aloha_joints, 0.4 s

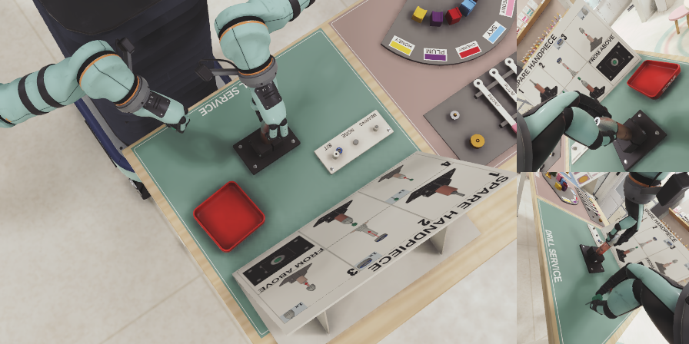R joints 24 33 -35 131 55 -99 56, 389 -87 77, 4 3 -100, 83 55 5, 2, tips 12 28 104, 13 48 105, 6 38 53. L joints 62 33 -60 108 65 -110 111, 494 43 105, -1 -1 -100, -100 1 1, 17, tips 12 -24 104, 21 -53 105, 5 -54 106. Torso joints 260. Base. Camera 835 -232 1234, -24 18 -95, 58 82 1
[1.081, 0.581, -1.045, 1.878, 1.135, -1.914, 1.942, 0.21, 0.012, -0.024, 0.104, 0.021, -0.053, 0.105, 0.005, -0.054, 0.106, 0.417, 0.571, -0.613, 2.285, 0.952, -1.724, 0.971, 0.03, 0.012, 0.028, 0.104, 0.013, 0.048, 0.105, 0.006, 0.038, 0.053, 0.260, 0.000, 0.000, 0.000]

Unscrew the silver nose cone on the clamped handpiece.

[1.109, 0.401, -1.033, 1.737, 1.413, -2.511, 2.720, 0.03, 0.015, -0.040, 0.099, 0.019, -0.045, 0.102, 0.005, -0.045, 0.102, 0.417, 0.571, -0.613, 2.287, 0.951, -1.724, 0.972, 0.00, 0.013, 0.036, 0.102, 0.014, 0.040, 0.102, 0.006, 0.038, 0.053, 0.260, 0.000, 0.000, 0.000]
